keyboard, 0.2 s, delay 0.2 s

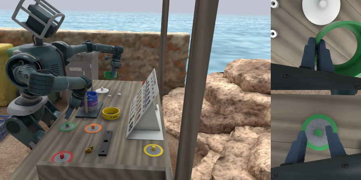R -358 537 974, -48 87 -11, -23 0 97, 35. L -174 486 1537, -24 97 -10, -40 -1 92, 6. Base. Camera 613, 1 37 93, 100 -2 0

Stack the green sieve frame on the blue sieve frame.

L> d5 r19 s51 q4 x6
